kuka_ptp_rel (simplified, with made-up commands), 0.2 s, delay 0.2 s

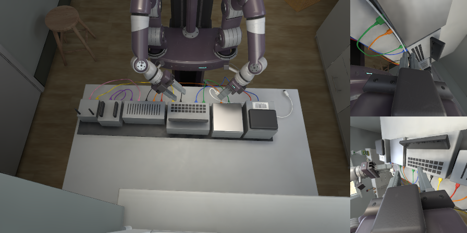R joints 4 -8 27 116 65 53 -58, 389 -49 206, 23 71 -66, 23 -70 -67, 46. L joints 17 -10 31 117 45 50 6, 359 153 152, 18 -51 -84, 77 -46 44, 8. Torso joints 623. Base. Camera 914 -23 1139, -41 -4 -91, -4 100 -2

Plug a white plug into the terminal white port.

L: PTP_REL {A1 -2.86, A2 -0.71, A3 1.31, A4 -0.93, A5 3.00, A6 -0.29, A7 -7.54}
L: GRIP(0.4)
